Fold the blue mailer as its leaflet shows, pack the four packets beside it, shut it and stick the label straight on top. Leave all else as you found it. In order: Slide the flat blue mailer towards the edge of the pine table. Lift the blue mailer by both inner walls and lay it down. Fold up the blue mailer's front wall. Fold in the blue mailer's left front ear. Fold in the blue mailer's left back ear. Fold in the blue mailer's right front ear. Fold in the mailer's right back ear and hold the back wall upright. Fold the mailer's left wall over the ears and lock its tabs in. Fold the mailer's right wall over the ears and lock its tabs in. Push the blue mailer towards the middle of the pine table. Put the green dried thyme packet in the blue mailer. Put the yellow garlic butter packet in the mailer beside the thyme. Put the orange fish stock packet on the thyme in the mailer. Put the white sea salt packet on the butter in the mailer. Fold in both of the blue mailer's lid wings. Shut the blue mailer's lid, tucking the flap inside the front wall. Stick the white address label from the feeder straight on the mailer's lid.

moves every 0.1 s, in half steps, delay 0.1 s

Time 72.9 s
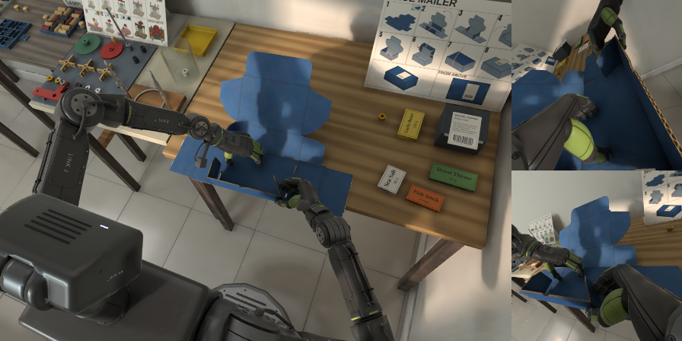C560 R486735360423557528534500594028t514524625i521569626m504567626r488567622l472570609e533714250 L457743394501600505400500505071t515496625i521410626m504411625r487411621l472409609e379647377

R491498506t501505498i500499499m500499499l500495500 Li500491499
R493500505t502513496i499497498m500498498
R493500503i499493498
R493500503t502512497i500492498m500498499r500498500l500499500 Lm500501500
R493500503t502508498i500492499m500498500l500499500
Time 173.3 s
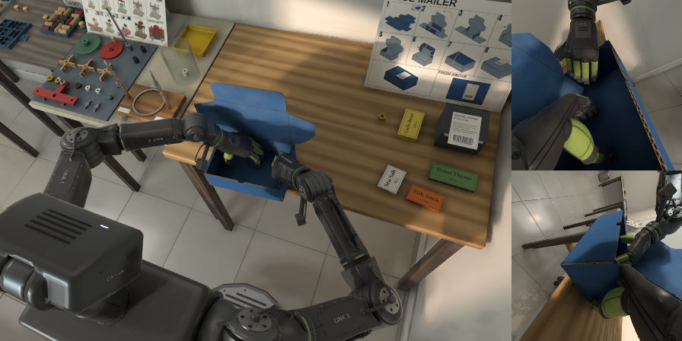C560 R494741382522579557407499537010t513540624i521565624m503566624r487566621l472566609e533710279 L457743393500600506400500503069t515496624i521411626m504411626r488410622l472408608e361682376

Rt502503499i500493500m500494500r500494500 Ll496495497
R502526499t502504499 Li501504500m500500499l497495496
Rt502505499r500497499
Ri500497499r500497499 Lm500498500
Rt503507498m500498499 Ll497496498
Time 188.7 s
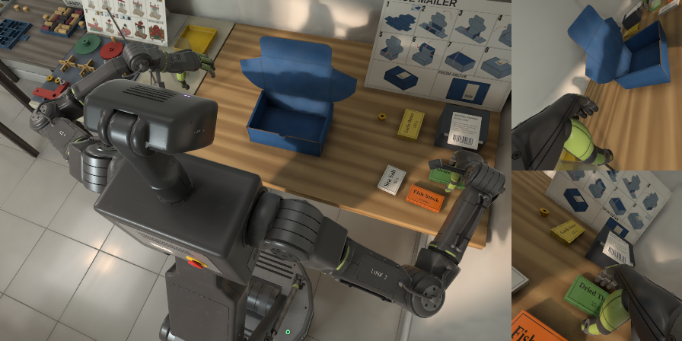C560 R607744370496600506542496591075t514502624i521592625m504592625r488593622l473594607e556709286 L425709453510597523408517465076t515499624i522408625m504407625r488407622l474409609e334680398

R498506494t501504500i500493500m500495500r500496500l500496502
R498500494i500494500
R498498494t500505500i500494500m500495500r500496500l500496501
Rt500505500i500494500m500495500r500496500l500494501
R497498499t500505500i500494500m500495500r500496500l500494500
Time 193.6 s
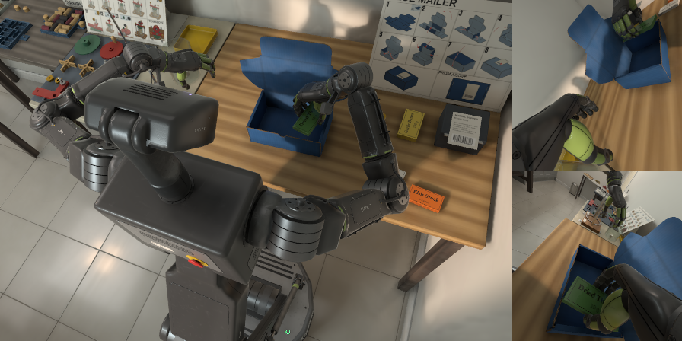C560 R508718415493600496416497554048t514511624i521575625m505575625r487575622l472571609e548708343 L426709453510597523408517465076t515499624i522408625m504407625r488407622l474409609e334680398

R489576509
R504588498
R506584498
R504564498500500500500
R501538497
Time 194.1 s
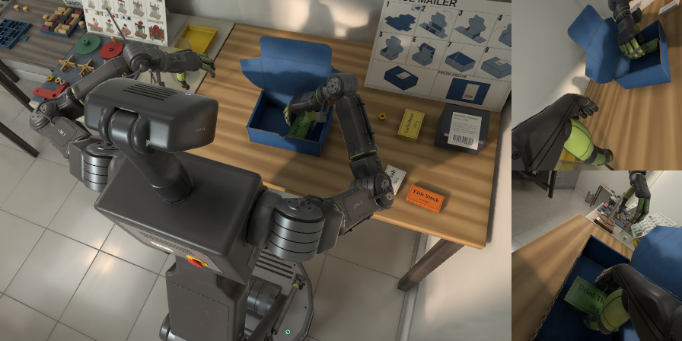C560 R504735419493600495410496544048t514511624i521575625m505575625r487575622l472571609e542714344 L426709453510597523408517465076t515499624i522408625m504407625r488407622l474409609e334680398

R499516498
hold
R501498497t502529495
hold
hold
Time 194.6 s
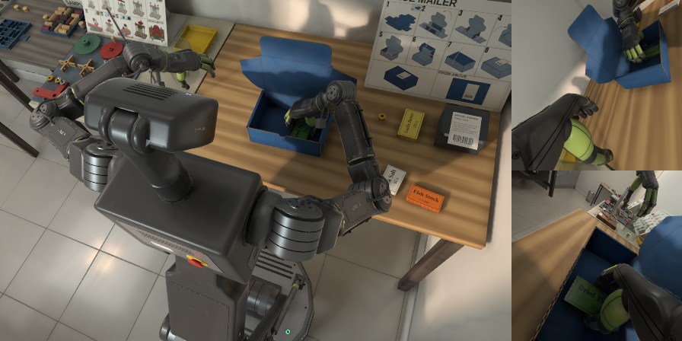C560 R504742419494600495410496544048t514511624i521575625m505575625r487575622l472571609e541715343 L425709453510597523408517465076t515499624i522408625m504407625r488407622l474409609e334680398

hold
R503498497
hold
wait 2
Rt501515499i500493499m500496500r500498499
Rt499500500i500499500m500499500r500499500
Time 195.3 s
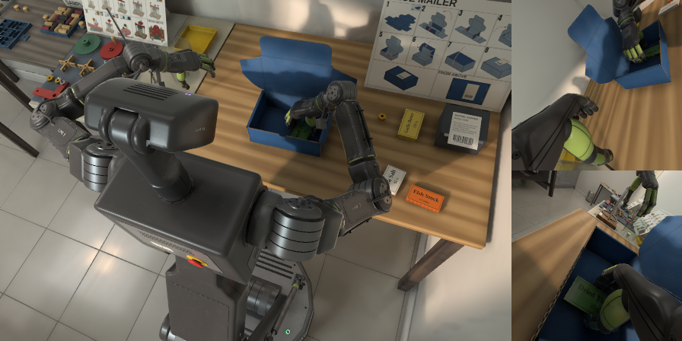C560 R504743419494600495410496544048t515511624i521575625m505575625r487575622l472571609e541715343 L425709453510597523408517465076t515499624i522408625m504407625r488407622l474409609e334680398

Rt500498500i500502500m500502500r500502500l500502500
Rt500497500i500504500m500504500r500505500l500505500
Rt500493500i500513500m500512500r500510500l500515500
Rt500480498i500524499m500523499r500524499l499525496
Rt500485500i500519500l500522495
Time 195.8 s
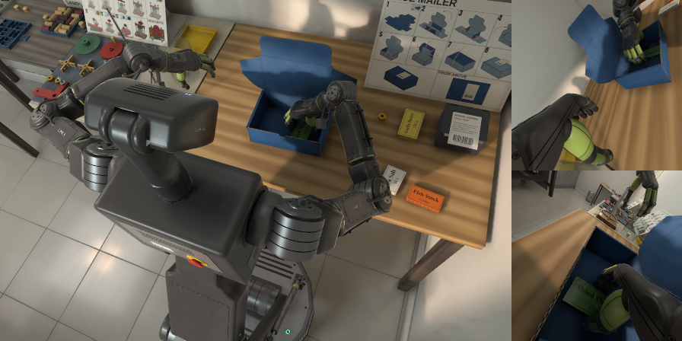C560 R504743419494600495410496544064t515505625i521584626m504583626r487583622l472582610e542715343 L425709453510597523408517465076t515499624i522408625m504407625r488407622l474409609e334680398

Rt500492500i500511500r500514499
Ri500502500m500504500
hold
R501496497t501501500
R501494497
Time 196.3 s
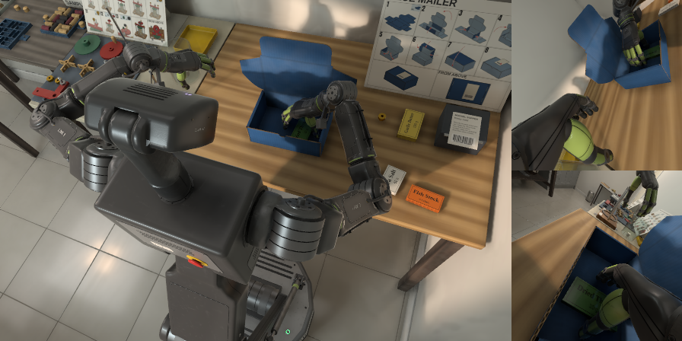C560 R504743419494600495410496544092t514493624i521599626m504600625r487601621l472600605e542715343 L425709453510597523408517465076t515499624i522408625m504407625r488407622l474409609e334680398

R501484497
R501470497
R497452497
R490430496
R485418495
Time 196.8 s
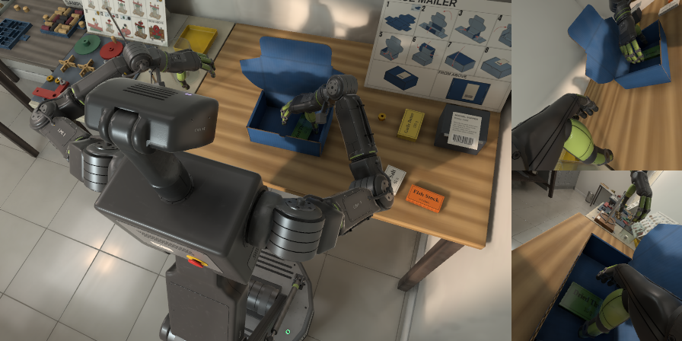C560 R503735419494600495410496544091t515493624i521599625m504600625r487601621l472600605e542713344 L426709453510597523408517465076t515499624i522408625m504407625r488407622l474409609e334680398

R483414496
R510430487506500498500
R558456472513500495500
R595478463518502492500
R607490460521502493500
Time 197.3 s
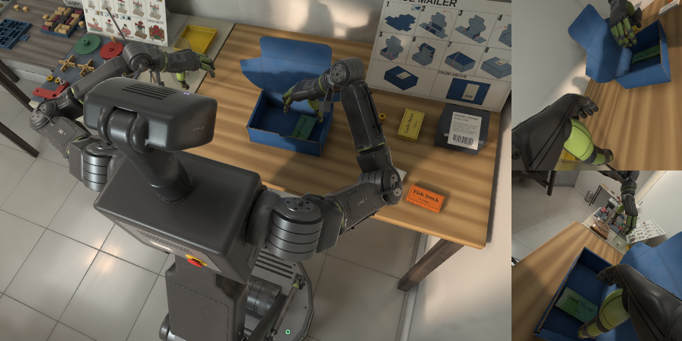C560 R509718416497600502410496544091t515493624i521600625m504600625r487601621l472600605e547707345 L425709453510597522408517465076t515499624i522408625m504407625r488407622l474409609e334680398

R607496460521500493500
R606502463520500492500
R605510465518500491500
R603518466516500491500
R603524472517500493500
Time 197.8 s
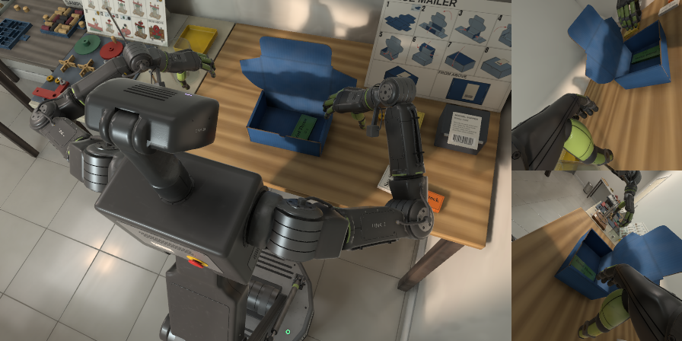C560 R538718407504598521410494543091t515493624i521600625m504600625r487601621l472600605e559706325 L426709453510597523408517465076t515499624i522408625m504407625r488407622l474409609e334680398

R608528484517500493500
R607528497515502494500
R602528512510502494500
R599528524510500494500
R594526533508500494500
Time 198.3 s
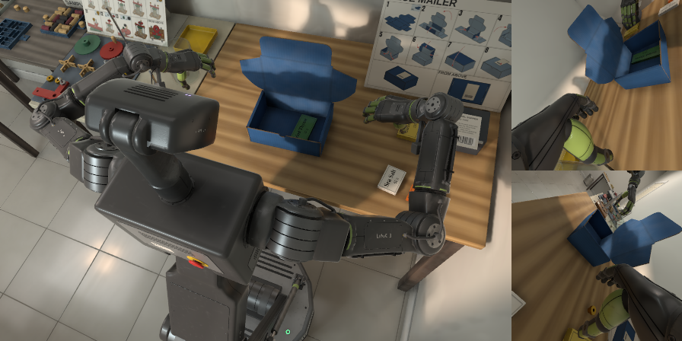C560 R564725405509594533410493543092t515493624i521600625m504600625r487601621l472600605e562704316 L426709453510597523408517465076t515499624i522408625m504407625r488407622l474409609e334680398

R581522534507500495500
R560516529505500496500
R549512523505500496500
R543510521
R532508515
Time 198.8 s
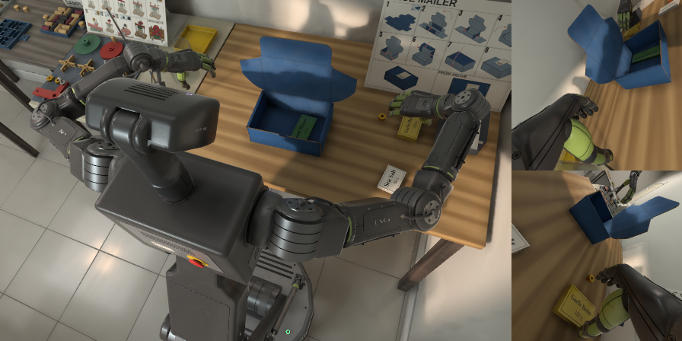C560 R586731414511592539410493543092t515493624i521600625m504600625r487601621l472600605e561700328 L426709453510597523408517465076t515499624i522408625m504407625r488407622l474409609e334680398

R514502507501500497500
hold
hold
hold
hold
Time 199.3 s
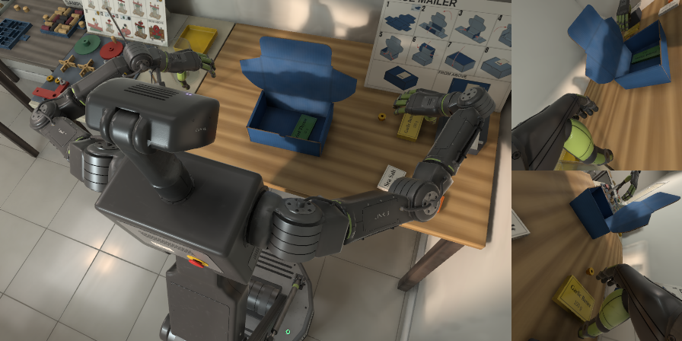C560 R589732416512591539410494542092t515493624i521600625m504600625r487601621l472600605e561697333 L426709453510597523408517465076t515499624i522408625m504407625r488407622l474409609e334680398

hold
R497498497
R495498498
hold
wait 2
R498530501500498500500t500505500i500495500m500495500r500494500l500496502
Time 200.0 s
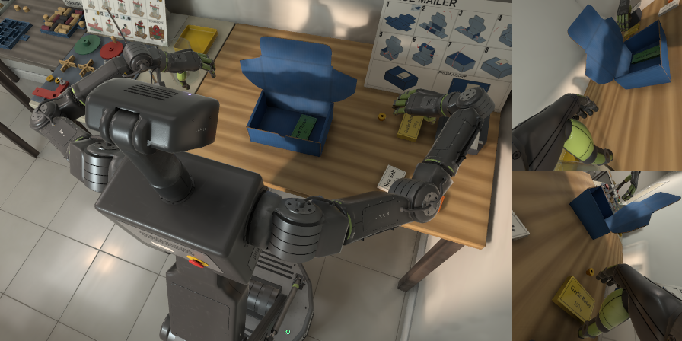C560 R589732416512591539410494542092t515493624i521600625m504600625r487601621l472600605e561697332 L426709453510597523408517465076t515499624i522408625m504407625r488407622l474409609e334680398

R497560503500496500500
R497558503500496500500t500505500i500496500m500495500r500494500l500496502
R498536501t500504500m500499500l500498501
R499518498t500518501i500491501m500495500
R498508496500500500500t501508501i500496500m500498500
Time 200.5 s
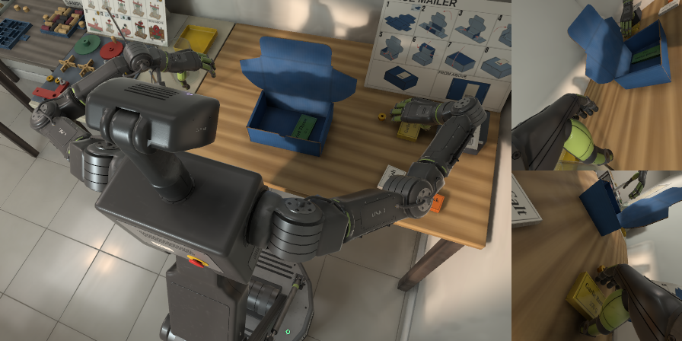C560 R588743417511591540409493540081t514499624i521594626m504595625r487594621l472595607e559699335 L426709453510597523408517465076t515499624i522408625m504407625r488407622l474409609e334680398

Rt502521500i500491500m500494500
Rt503496499i500504499m499500500
R497504499t503501500i500497500m500495500r500494500l500491502
R497500497t503497500i500497500m500495500l500489502
R498498496i500496500r500494500
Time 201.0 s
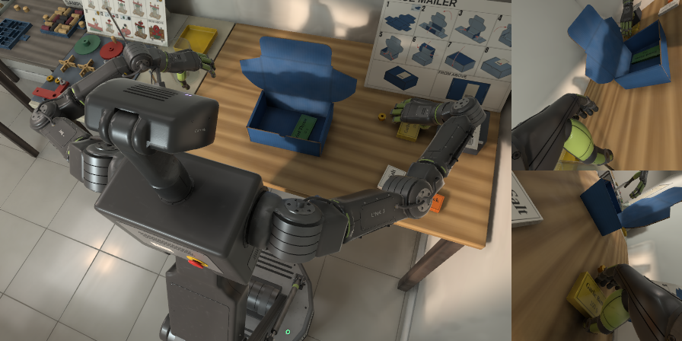C560 R588743417512591540409494540068t512506624i521588626m504590625r487591621l472590608e559699336 L426709453510597523408517465076t515499624i522408625m504407625r488407622l474409609e334680398

R500496496i500496500m500495500r500494500l500494500
Ri500496500m500495500r500495500l500494500
Rt502499500i500496500m500495500r500495500l500494500
Ri500496500m500495500r500495500l500494500
Ri500495500m500495500r500495500l500494500
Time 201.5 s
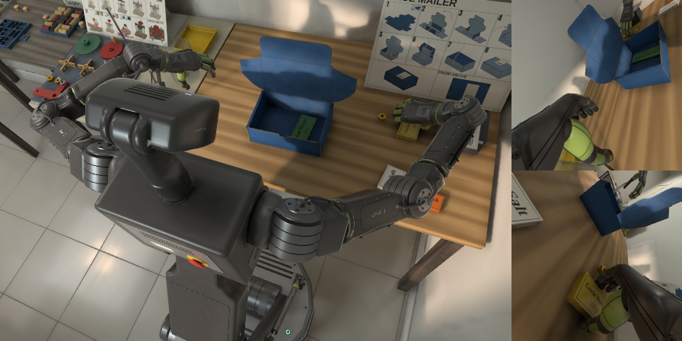C560 R588743417511591540409493540061t514505624i521581626m504581625r487583621l473578609e559699335 L426709453510597523408517465076t515499624i522408625m504407625r488407622l474409609e334680398

Ri500495500m500495500r500495500l500494500
Ri500495500m500495500r500495500l500494500
Ri500494500m500495500r500495500l500495500
Ri500494500m499500500r500495500l500495500
Rt501511500i500496499m500499499r500495500l500502500
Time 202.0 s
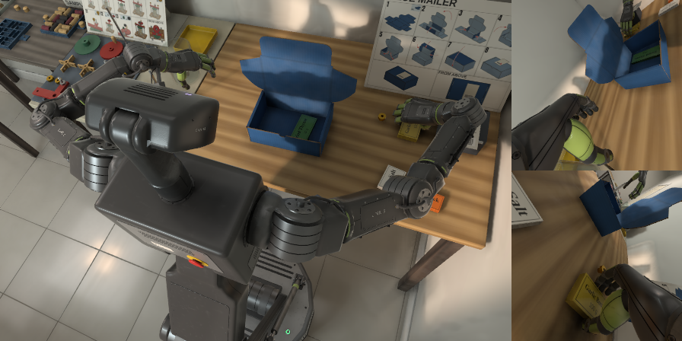C560 R588743417511591540409493540056t514504624i521575626m504575625r487575621l473569609e559699335 L426709453510597523408517465076t515499624i522408625m504407625r488407622l474409609e334680398

R499492498t502523499i500493498m500496499
R499484498t502531497i500488497m500493498
R499468498t502527497i499486497
R497460499t501527496i499482496m500489497r500497500l500498500
R497470499
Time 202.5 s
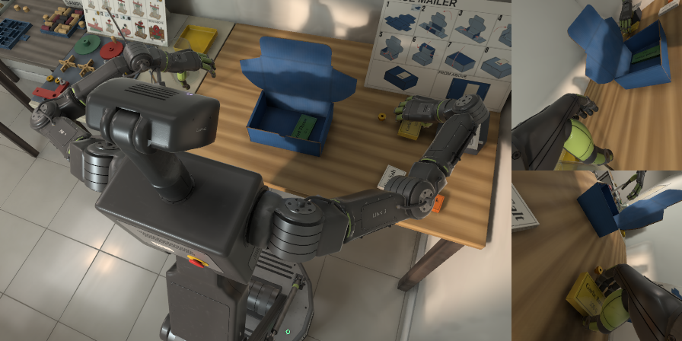C560 R588740417511591539409493540052t515508625i521576626m504576625r487571621l473572609e559699335 L426709453510597523408517465076t515499624i522408625m504407625r488407622l474409609e334680398

hold
R499496498
hold
R492494497
R463484485
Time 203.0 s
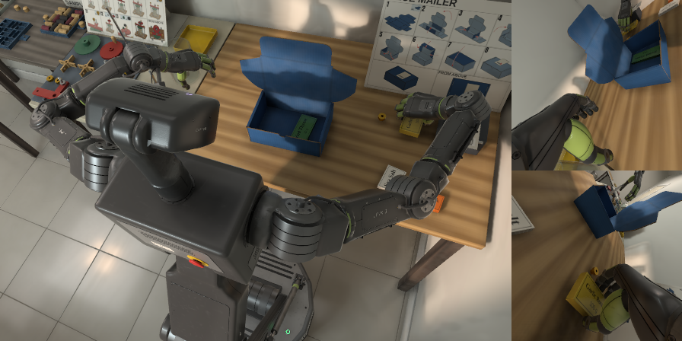C560 R588737417511591540409493540052t515508624i521575625m504575625r487568621l473570609e560698335 L426709453509597523408517465076t515499624i522408625m504407625r488407622l474409609e334680398

R432474472500498500500
R411466463
R404462462501498502500
R401462465501496502500
R401462470
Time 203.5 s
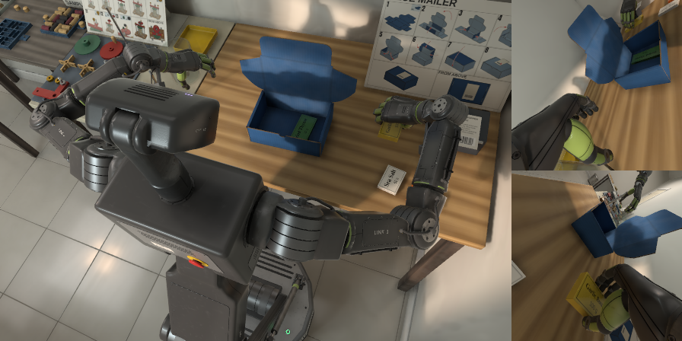C560 R571731410511591540408494539052t515508624i521575625m504575625r487568621l473570609e560706320 L426709453510597523408517465076t515499624i522408625m504407625r488407622l474409609e334680398

R399460477501498502500
R399460486501496502500t500527496m501490498
R396462495
R393464503501496502500
R396468510
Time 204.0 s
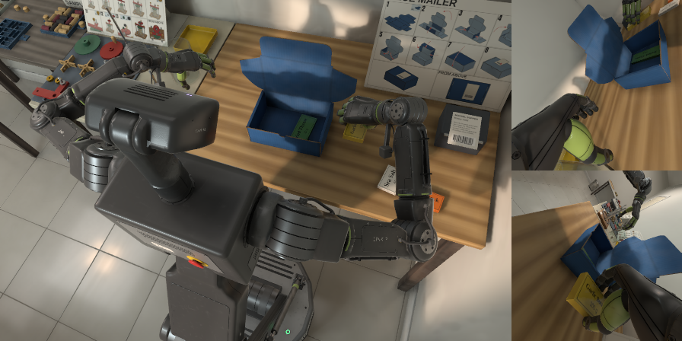C560 R540720406510591540407494536052t514508624i521575625m504576625r487568621l473570609e559709313 L426709453509597523408517465076t515499624i522408625m504407625r488407622l474409609e334680398

R397474517
R395480524500496500500
R397484529
R400490535501496502500
R399496538
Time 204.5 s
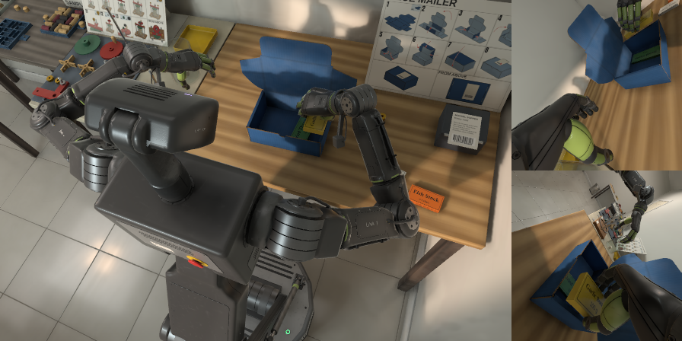C560 R515715411509591540406494534052t513508624i521575625m504576626r487568621l473570609e553712327 L426709453509597523408517465076t515499624i522408625m504407625r488407622l474409609e334680398

R402500540
R410502544502498499500
R424512540500496500500
R438528534
R462550522e464526506
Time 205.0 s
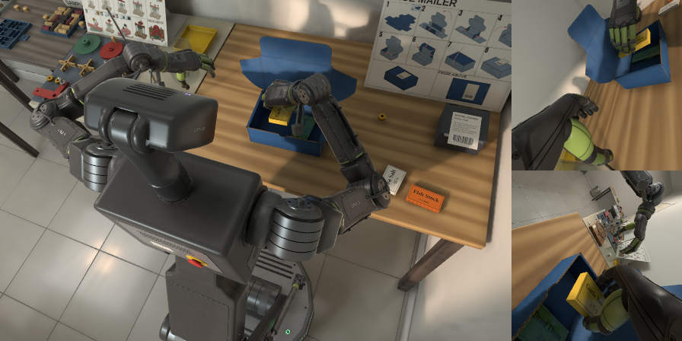C560 R488718424508591540405494532052t513508624i521575625m504576626r487568621l473570609e541714345 L425709453510597523408517465076t515499624i522408625m504407625r488407622l474409609e334680398

R486572508503500501500
R502582499
R506582498
R504564498
R502542499
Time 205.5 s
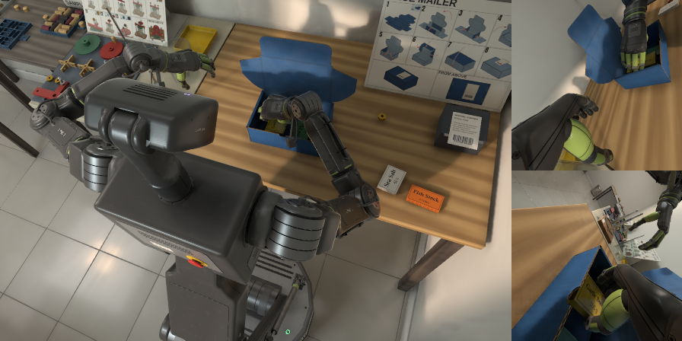C560 R485738427507591540405493532052t513508624i521575625m504576626r487568621l473570609e535722341 L426709453510597523408517465076t515499624i522408625m504407625r488407622l474409609e334680398

R499520498
hold
R501498497
Rt502527497i500483497m500489497
hold
hold
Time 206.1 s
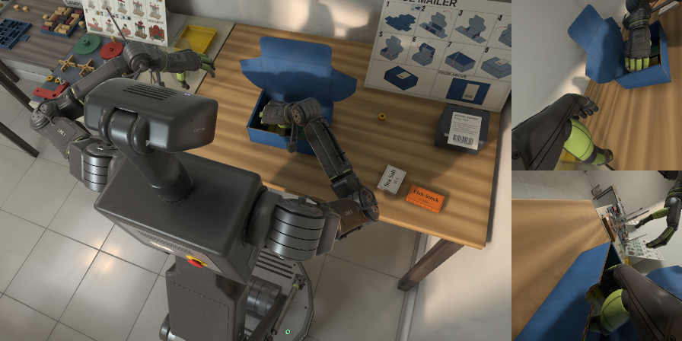C560 R485742427507591541405493532052t513508624i521575626m504576626r487568621l473570609e534723338 L425709453510597523408517465076t515499624i522408625m504407625r488407622l474409609e334680398

hold
R503496497
Rt503528496
hold
hold
R501498497t501519498i499489498m500493498
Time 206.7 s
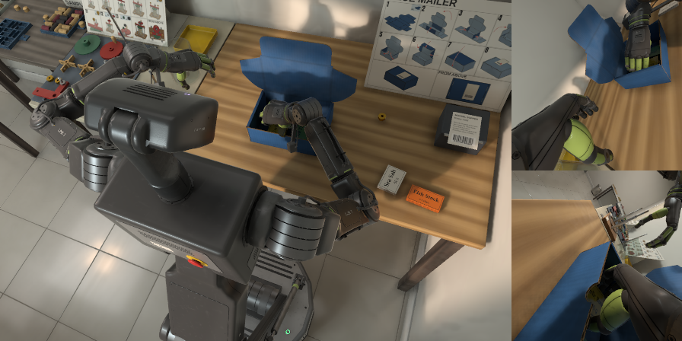C560 R485742427507591541405493532052t514508624i522575626m504575625r487568621l473570609e535723338 L425709453510597523408517465076t515499624i522408625m504407625r488407622l474409609e334680398

Rt500504500i500497500m500498500
Rt500498500i500502500m500502500r500502500l500502500
Rt500497500i500504500m500504500r500504500l500504500
Rt500495500i500509500m500509500r500510500l500510500
Rt500485499i500523498m500521499r500524501l499526497
Rt501487500i500521499m500520500r500522501l499525496
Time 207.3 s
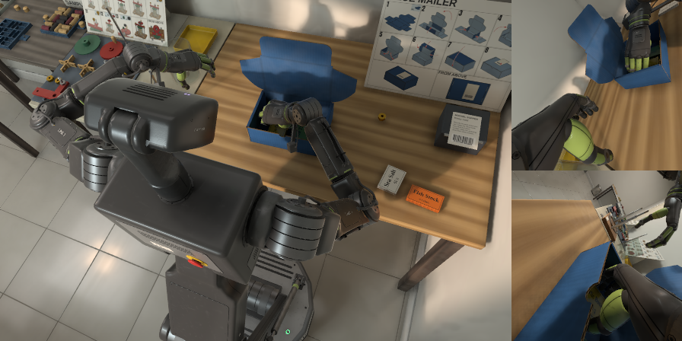C560 R485742427507591541405493532064t514503624i522582626m504582626r487575621l473577609e535723338 L425709453510597523408517465076t515499624i522408625m504407625r488407622l474409609e334680398

Rt501494500r500519500
Ri499503500r500510499
R501498497m500503499r500506499
hold
R501494497
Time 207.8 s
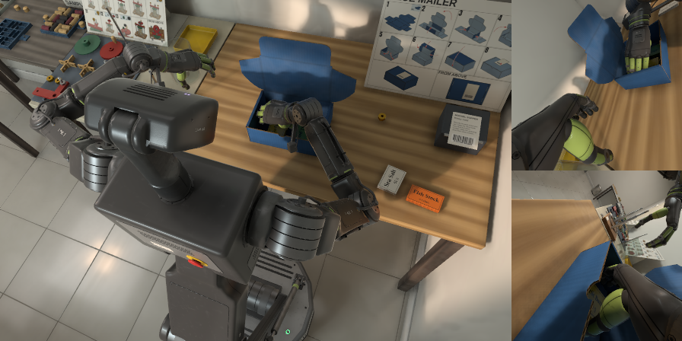C560 R486742427507591541405493532090t515494625i521599625m504599625r487599622l472599605e535723338 L426709453510597523408517465076t515499624i522408625m504407625r488407622l474409609e334680398

R501488497m500502500
R501474497
R503458497
R509438490
R515422485
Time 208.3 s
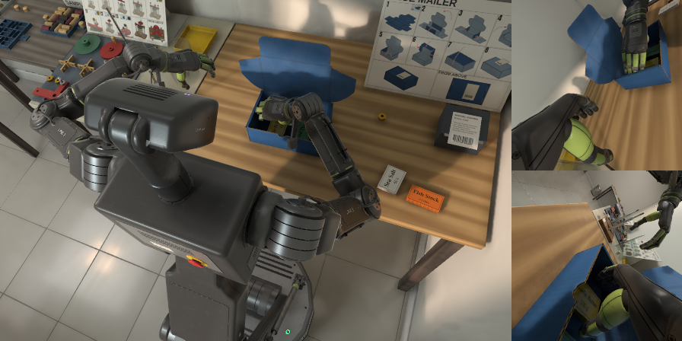C560 R486736427507591541405493532091t515494624i521599625m504601625r487600621l472599605e536722340 L425709453510597523408517465076t515499624i522408625m504407625r488407622l474409609e334680398

R517416482m500499500
R525422477499504503500
R554446458496522506500e529492475
R580470441494538511500e537506437
R590484435493544514500e540508419
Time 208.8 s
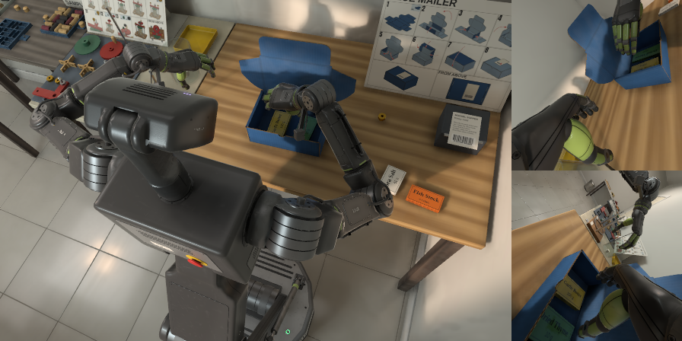C560 R493718421508592539408492538091t515494624i521599625m504600625r487600621l472599605e542716340 L425709453510597522408517465076t515499624i522408625m504407625r488407622l474409609e334680398

R594492433493546514500e537504411
R590502435493546514500
R588510435492546512500
R590514435492544512500
R592518434494544511500e510494394
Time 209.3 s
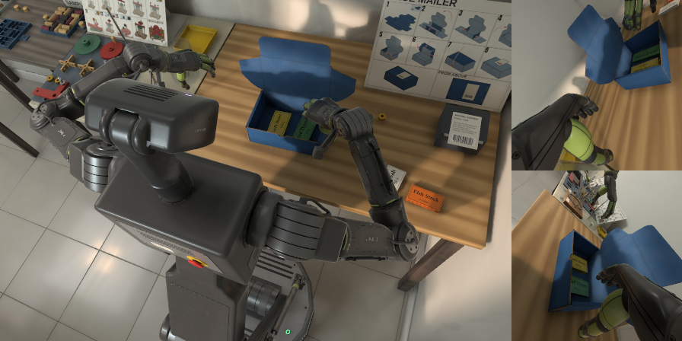C560 R517717403510595530434484573091t515494624i521599625m504600625r487600621l472599605e552717315 L426709453510597523408517465076t515499624i522408625m504407625r488407622l474409609e334680398

R590520435495546513500e498496397
R588522435493546514500e491494404
R591524437492546512500e484494414
R591524437492546512500e475498424
R590524435492546512500e469504435
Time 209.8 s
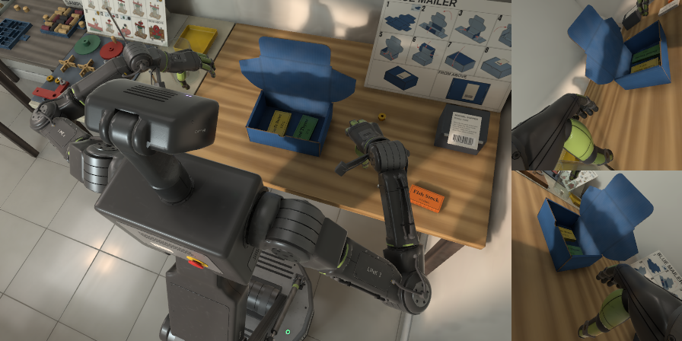C560 R544723384508598519476483596091t515494624i521599625m504600625r487600621l472599605e551715288 L426709453510597523408517465076t515499624i522408625m504407625r488407622l474409609e334680398

R592524434492546512500e467506447
R589522433492546512500e469508457
R585518434493546514500e474506468
R580516441492544512500e478504479
R571514447493538509500e486502486
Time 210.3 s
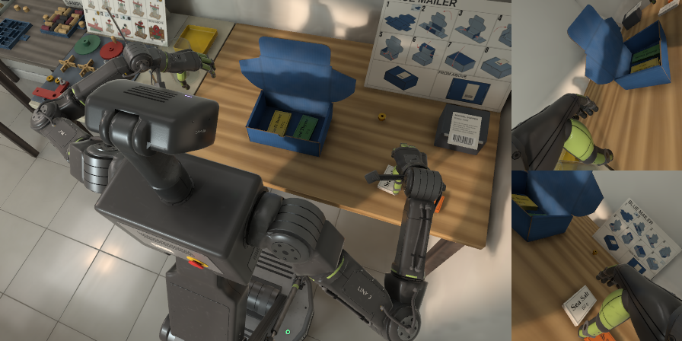C560 R568729366502599511521489597091t515494624i521599625m504600625r487600621l472599605e543717273 L426709453510597523408517465076t515499624i522408625m504407625r488407622l474409609e334680398

R558512457495530509500
R546510466495526509500
R543506467496524506500
R538506471497520503500
R521504483497510503500
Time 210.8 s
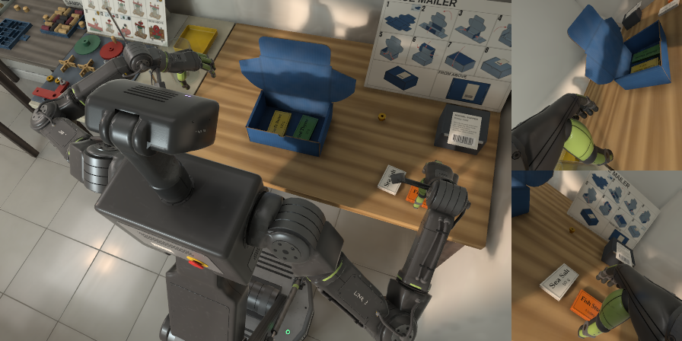C560 R582732356496600508546495588091t515494624i521599625m504600625r487600621l472599605e540717270 L426709453510597523408517465076t515499624i522408625m504407625r488407622l474409609e334680398

hold
hold
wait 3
R498498501
hold
R497498499
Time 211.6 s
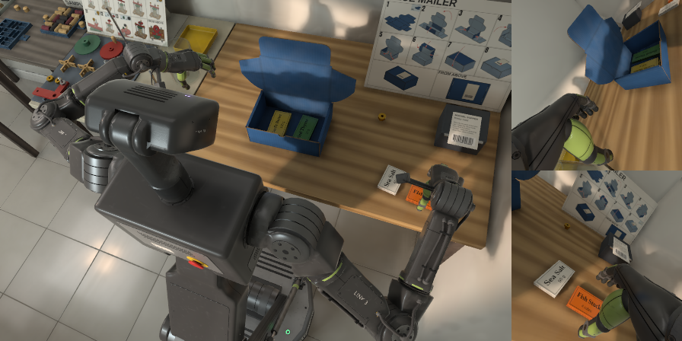C560 R584732355495600507548497587091t515494624i521599625m504600625r487600621l472599605e541717270 L426709453510597523408517465076t515499624i522408625m504407625r488407622l474409609e334680398

hold
hold
R502532499500502500500t500505500i500495500m500495500r500495500l501497502
R503562501500504500500
R503558501t500503500i500498500m500499500
R500538500t500510501i500494501m500497500
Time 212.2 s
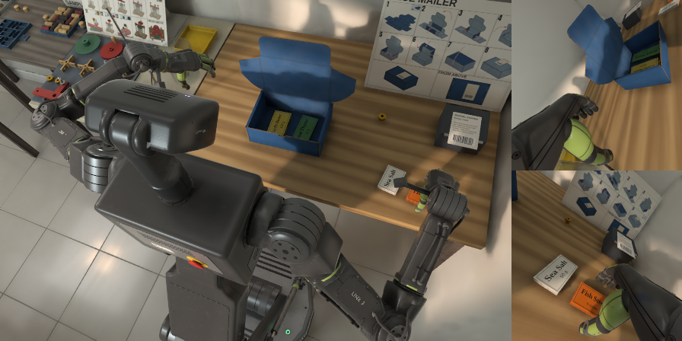C560 R584741355495600506550497587082t515498625i521595625m504596625r487595621l473596606e538719270 L426709453510597523408517465076t515499624i522408625m504407625r488407622l474409609e334680398

R499518498t500501500i500499500m500499500
R499504498m500498500
hold
Rt500498499
Rt500503500i500495500m500495500r500495500l500490503
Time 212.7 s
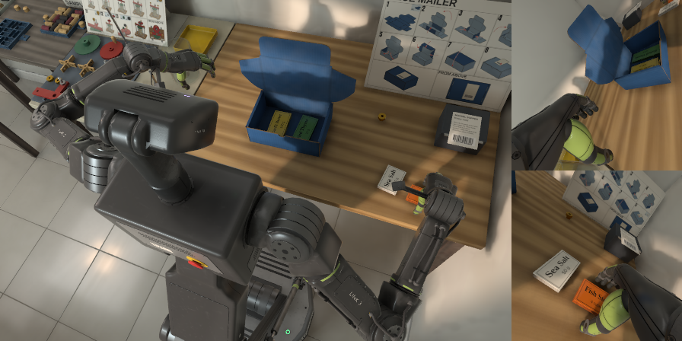C560 R584744355495600506550497587079t515500625i521594625m504595625r487595621l473596606e536720270 L426709453510597523408517465076t515499624i522408625m504407625r488407622l474409609e334680398

R499500498t500504500l500488503
R499498498t500506500i500495500m500495500r500495500l500489502
Ri500495500m500495500r500495500l500494500
R500498500t500506500i500495500m500495500r500495500l500496500
Rt500506500i500495500m500495500r500495500l500495500
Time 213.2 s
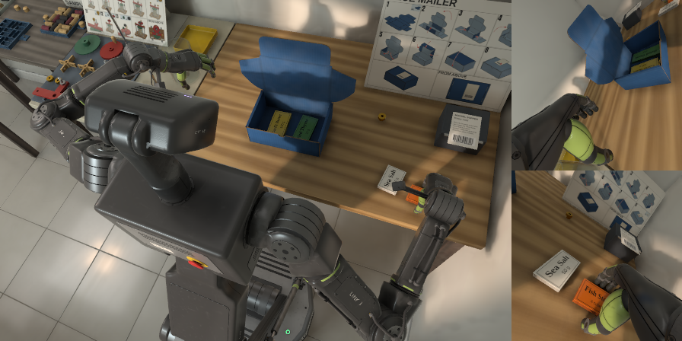C560 R584744355495600506550497587069t515504624i521587625m504589625r487589621l473583609e536720270 L426709453510597523408517465076t515499624i522408625m504407625r488407622l474409609e334680398

Rt500506500i500495500m500495500r500495500l500495500
Rt500506500i500495500m500495500r500495500l500495500
Rt500506500i500495500m500495500r500495500l500495500
Rt500505500i500495500m500495500r500495500l500495500
Rt500505500i500495500m500495500r500495500l500495500
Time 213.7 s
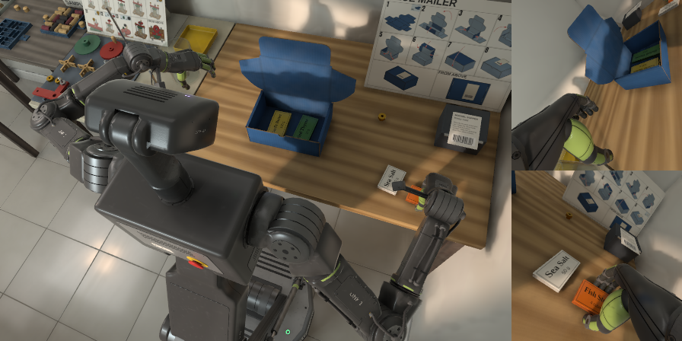C560 R584744355495600506550497587053t515512624i521579625m504580625r487580621l473575609e536720270 L426709453510597523408517465076t515499624i522408625m504407625r488407622l474409609e334680398

Rt500505500i500495500m500495500r500495500l500495500
R499496498t500501500i501500500m500495500r500495500l500495500
R499492498i501500500m499500500r500494500l500499500
R500484500t500511499i500495499m500499499r500499500l500504500
R500470500t501522497i499490499m500497499r500498500
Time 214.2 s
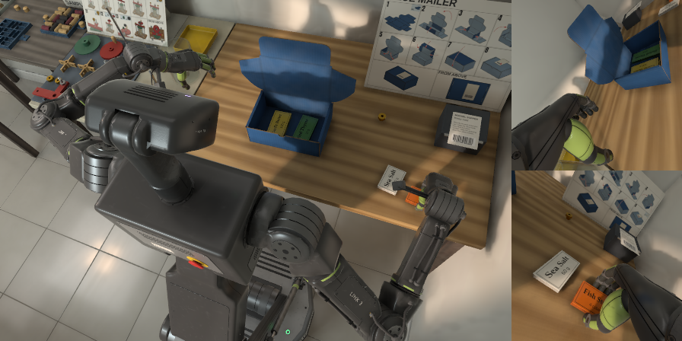C560 R584743355495600506550497587048t515512624i521576625m504575625r487573622l473569609e536720270 L426709453510597523408517465076t515499624i522408625m504407625r488407622l474409609e334680398

R499460498t501528494i499486497m500494498r500496499
R499472498m500493498
Rt501526494i500483496m500491498l500498500
Ri500483497r501495499
hold
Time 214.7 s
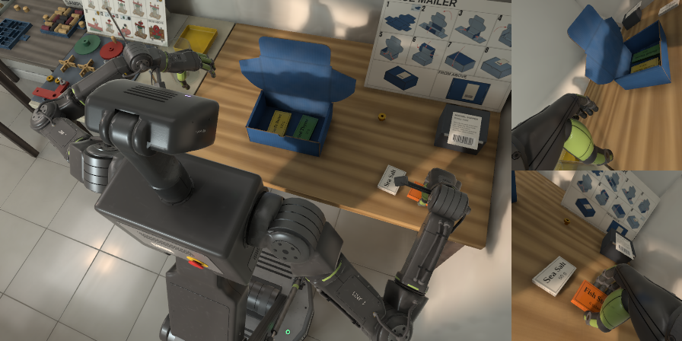C560 R584738355495600507550497587044t516516624i521576625m504575625r487574622l473572609e539719270 L426709453510597523408517465076t515499624i522408625m504407625r488407622l474409609e334680398

R493494503500498500500
R465482525500480500500
R436468548502460499500
R420462559502450499500
R418462562500450500500
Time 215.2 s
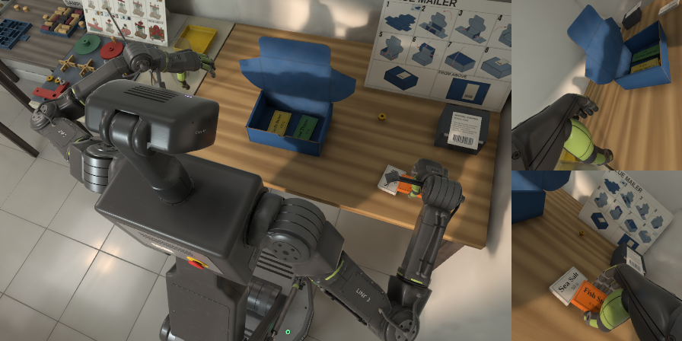C560 R575733362495600506532496595044t516516624i521575625m504575625r487574622l473571609e542717272 L426709453509597523408517465076t515499624i522408625m504407625r488407622l474409609e334680398

R418464562500450500500
R419464560501450502500e544480555
R417464560501450502500
R416464563503448501500
R415468561503448501500
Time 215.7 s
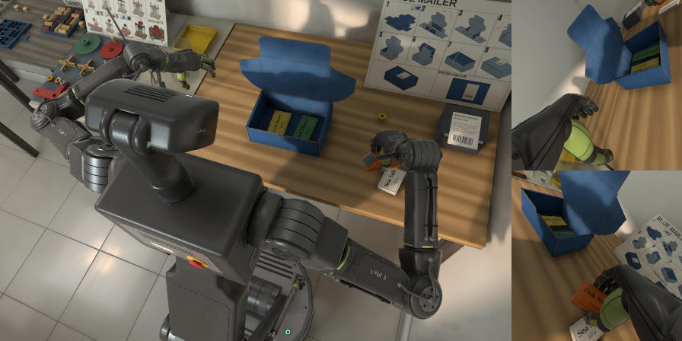C560 R553724379493600502485497599044t516516624i521575625m504575625r487574622l473571609e554711285 L426709453509597523408517465076t515499624i522408625m504407625r488407622l474409609e334680398

R415470561501448502500e518500601
R414474564501448502500e504508613
R412478565503448501500e491508619
R413484562503448501500
R411488563503446501500
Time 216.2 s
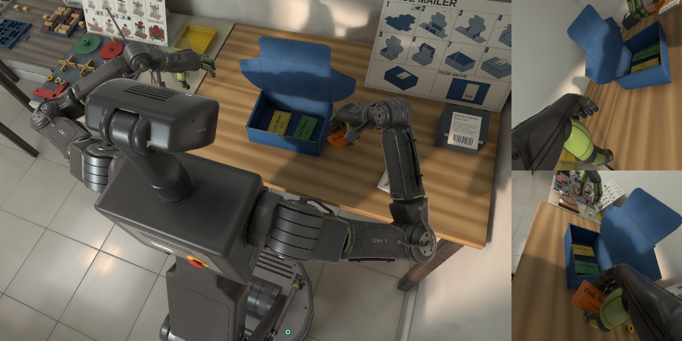C560 R530718396493600498441497580044t516516624i521575625m504575625r487574622l473571609e558710312 L426709453509597523408517465076t515499624i522408625m504407625r488407622l474409609e334680398

R413492562501448502500
R415496561501450502500
R420500559502454499500
R430508551502458499500
R457538531503474501500
